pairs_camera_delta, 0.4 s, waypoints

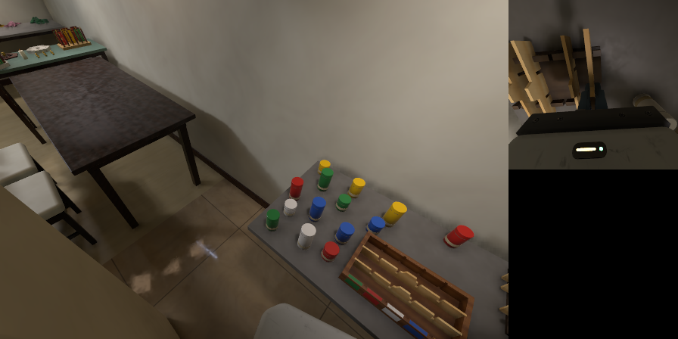R 783 447 556, 1 71 71, -66 54 -53, 5. Base. Camera 773, 0 -71 -71

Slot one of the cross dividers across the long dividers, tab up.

position x=-5 y=-15 z=-12 rotation rx=+0.5 ry=-0.8 rz=-0.6 grip=-5 | base forward=+0 left=+0 turn_left=+0.0
